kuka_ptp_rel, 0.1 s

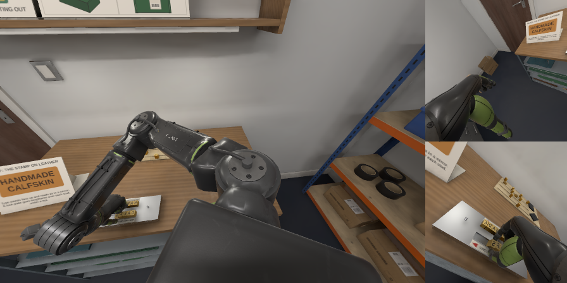R joints 84 23 -109 104 59 -104 147, 449 -147 46, 0 -3 -100, 45 -89 2, 11, tips 16 29 124, 16 64 126, 7 44 63, -10 41 56, -22 41 51. L joints 99 84 -52 124 93 -100 39, 350 353 384, 0 0 -100, -100 0 0, 96, tips 15 12 123, 21 -106 124, 4 -106 125, -13 -107 122, -28 -104 102. Torso joints 420. Base. Head -70 42. Camera 51 -77 596, 25 -70 -67, -94 -34 0

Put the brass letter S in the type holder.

R: PTP_REL {A1 0.83, A2 2.51, A3 0.38, A4 0.79, A5 -0.12, A6 0.79, A7 -1.33}
R: GRIP(21.4)
R: SET_index({index_x -1.1, index_y 1.4, index_z -0.3})
R: SET_middle({middle_x 0.0, middle_y 0.0, middle_z 2.0})
R: SET_ring({ring_x 0.0, ring_y -1.0, ring_z 0.0})
R: SET_little({little_x 0.9, little_y -1.0, little_z 1.0})
L: PTP_REL {A1 0.03, A2 -0.12, A3 0.01, A4 0.04, A5 -0.03, A6 -0.08, A7 0.13}
